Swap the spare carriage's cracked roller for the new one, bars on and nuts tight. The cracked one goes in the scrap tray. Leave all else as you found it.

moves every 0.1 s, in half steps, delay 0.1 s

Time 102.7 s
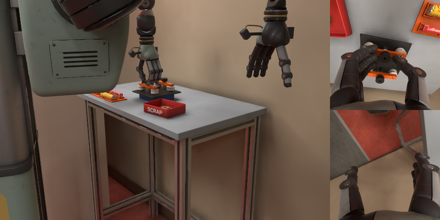C516 R569543477499600500471499596126t500425645i523574647m500574647r477574647e542453408 L478567587500600500423500564035t500527645i523475646m500475647r477475646e416461561

L498496497500390500500
L498496497500390500500
L499498498500392500500
L499500498500390500500
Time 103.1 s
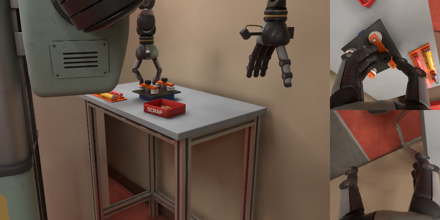C516 R569543477499600500471499596126t500425645i523574647m500574647r477574647e542453408 L478567587500600500401500487035t500527645i523475646m500475647r477475646e414465562

L499498498500392500500
L498498497500392500500
L498498497498392501500
L498496497499400498500
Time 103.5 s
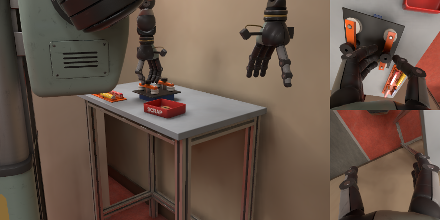C516 R569543477499600500471500596126t500425645i523574647m500574647r477574647e542453408 L478567587500600500434500425035t500527645i523475646m500475647r477475646e413469563

L498498497500434500500
L498498497500476500500
hold
hold
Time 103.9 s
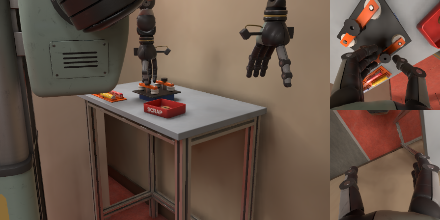C516 R569543477499600500471500596126t500425645i523574647m500574647r477574647e542453408 L478567587500600500486500401035t500527645i523475646m500475647r477475646e412471563

L498496497500502500500t500498500i500501500m500502500r500501500
L498496497500504500500t500495500i500505500m500505500r500505500
Lt500491500i500508500m500508500r500508500
L499498498502510499500t500495500i500504500m500505500r500505500
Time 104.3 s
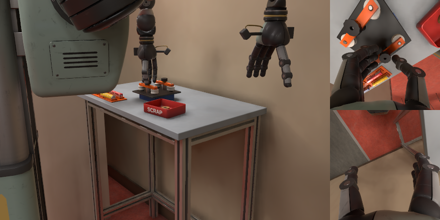C516 R569543477499600500471500596126t500425645i523574647m500574647r477574647e542453408 L478567587500600500485500401031t500525645i523476646m500476647r477476646e412470563

L499498498502548499500t500495500i500504500m500505500r500505500
L498498497500588500500t500500499i500504500m500499500r500504500
L498498497500606500500t500498499i500499500m500501499r500499500
L499498498502608499500t500484494i500506498m500510497r500506498
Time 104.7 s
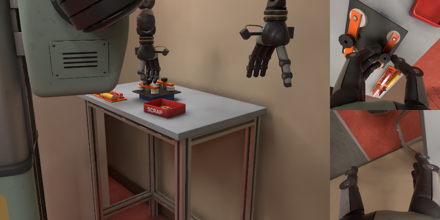C516 R569543477499600500471499596126t500425645i523574647m500574647r477574647e542453408 L478567587500600500452500412025t500522645i523483646m500479647r477483646e413469563

L499498498502612499500t500469485i500514494m500519493r500514494
L499498498503614501500t500461476i500520491m500524490r500520491e512482499
L502496499502612499500t500464477i500514493m500525489
L506496501502612499500t500466479i500508497m500530488r500508497
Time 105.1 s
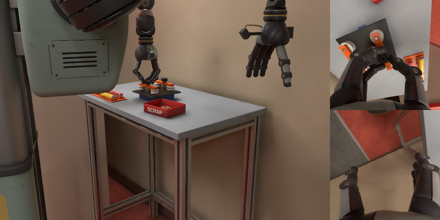C516 R569543477499600500471500596126t500425645i523574647m500574647r477574647e542453408 L477567587499600500401499485020t500515643i523498640m500477647r477498640e414466562

L509496499502612499500t500470482i500502501r500502501
L508494497502612499500t500472484i500499502r500499502
L508494494500610500500t500474486i500498502m500530489r500498502
L507494493500610500500t500476487i500497501m500529490r500497501
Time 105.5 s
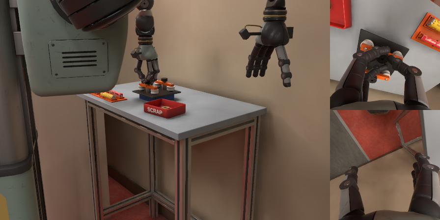C516 R569543477499600500471500596126t500425645i523574647m500574647r477574647e542453408 L477568588500600501422500563020t500514643i523501640m500476647r477502640e415461561

L506496491500612500500t500478489i500496502m500527491r500496502
L503496491502610499500t500480491i500496502m500524493r500495502e523474494
L502496489502612499500t500481492i500496502
L502496489500612500500t500482492i500497501m500522492r500497501
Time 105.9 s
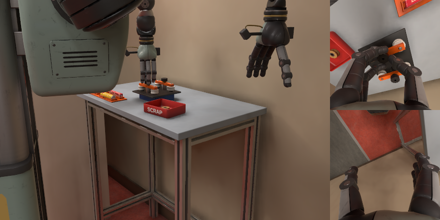C516 R569543477499600500471500596126t500425645i523574647m500574647r477574647e543453407 L478567588500600501493499600021t500516644i523497642m500477647r477498642e419456560

L500496490500612500500t500483492i500497501m500520493r500497501
L499498491500612500500t500484493i500497501m500517494r500497501
L497498492500610500500t500485494i500497501m500518494r500497501
L497498492500610500500
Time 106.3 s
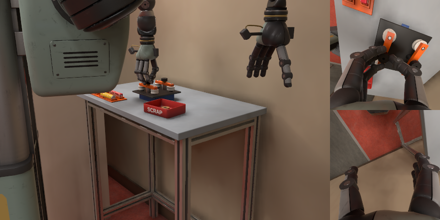C516 R569543477499600500472500596126t500425645i523574647m500574647r477574647e542453407 L478567588500600500562500578021t500517645i523494643m500478647r477495643e423450558

L495498493502612499500t500484493
L495498493502610499500e531472489
L494498495500610500500e535472488
L494498495500610500500t500483493i500501500m500519494r500501500e535476488
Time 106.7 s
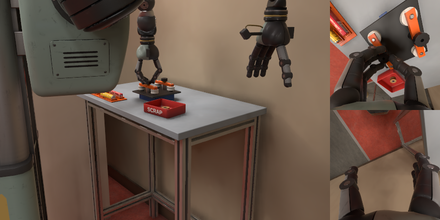C516 R569543477499600500471500596126t500425645i523574647m500574647r477574647e542453407 L479567587500600501600500498021t500517645i523492643m500478647r477493643e428444556

L493498497500612500500
L491498494500612500500t500482492m500520493
L492496496502612499500
L491498497500604500500t500483493
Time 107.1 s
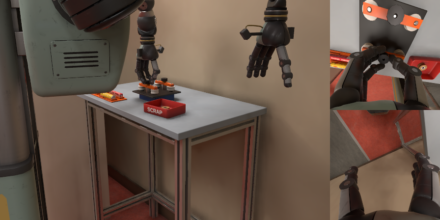C516 R569543477499600500471500596126t500425645i523574647m500574647r477574647e542453407 L479567587501600500565500424021t500517645i523493643m500478647r477494643e435439552

L492498498500564500500t500484493i500499500m500519493r500498500
L496498501500526500500t500485494m500518494r500498501
hold
L494498502
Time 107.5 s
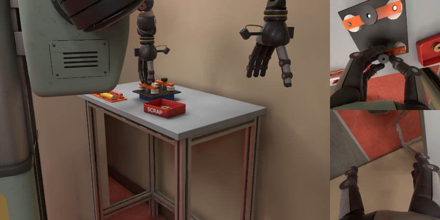C516 R569543477499600500471499596126t500425645i523574647m500574647r477574647e542453408 L479567587500600500531500405022t500517645i523493643m500478647r477493643e440436551

Lt500488495m500515495
Lt500496499m500505499
Lt500501500m500499500
Li500499500
Lm500499500r500499500
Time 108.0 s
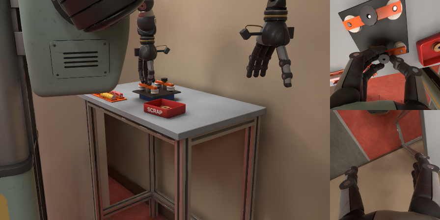C516 R569543477499600500471499596126t500425645i523574647m500574647r477574647e542453408 L478567587500600500531500405025t500519645i523492643m500477648r477493644e440436551

Lt500500499i500498500m500499500r500498500
Lt500502499i500496500m500497500r500496500
Lt500506499i500490501m500494499r500489501
L496494498502498499500t500510499i500485502m500492499r500484502
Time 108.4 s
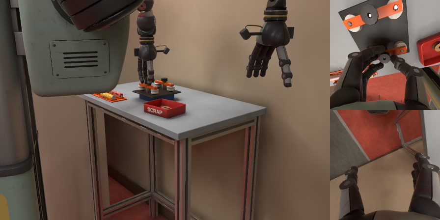C516 R569543477499600500471500596126t500425645i523574647m500574647r477574647e542453408 L478567587500600500531500405029t500522645i523489643m500475648r477490644e440436551

L498478497t500513499i500483502m500491499r500482502
L499460498500498500500t500510500i500485502m500492500r500485502
L497444499500496500500m500496500r500490501
L492432503500492500500t500502501i500494501m500499500e471478479
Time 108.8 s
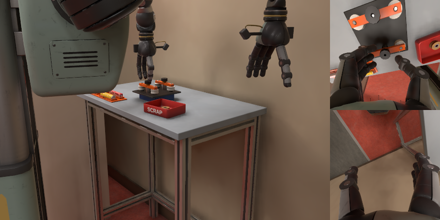C516 R569543477499600500471500596126t500425645i523574647m500574647r477574647e542453408 L478563587500600500532500405048t500533644i523473646m500466647r477473646e438434549

L483430511500482500500m500501500e457488486
L473434524500470500500m500502500e451498492
L462440536498456501500r500499500e459502494
L456446542498448501500
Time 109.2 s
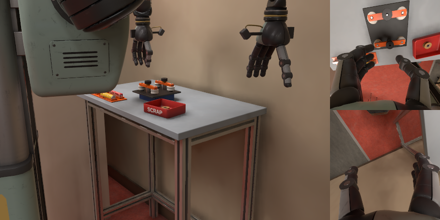C516 R569543477499600500471499596126t500425645i523574647m500574647r477574647e542453408 L475549590501600500545500410051t500535645i523467646m500466647r477468646e429430544

L461456539500452500500
L472470526500464500500
L485484513501480502500
L494494502
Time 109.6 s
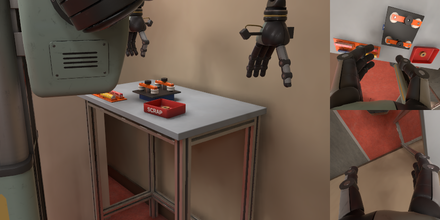C516 R569543477499600500471500596126t500425645i523574647m500574647r477574647e542453408 L467540599501600500573499431050t500535645i523467646m500467647r477467646e423430543

hold
L498498497500500500500
hold
hold
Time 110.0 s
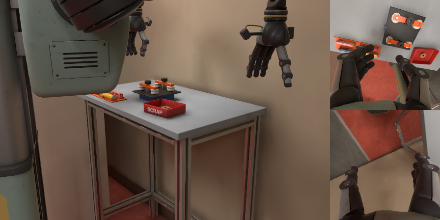C516 R569543477499600500471499596126t500425645i523574647m500574647r477574647e542453408 L466540599500600500574500432050t500535645i523467646m500467647r477467646e424429543

hold
hold
hold
hold
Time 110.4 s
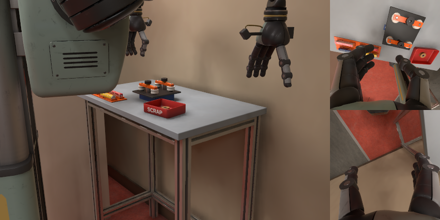C516 R569543477499600500471500596126t500425645i523574647m500574647r477574647e542453408 L466540599500600500574500432050t500535645i523467646m500467647r477467646e423429543

done
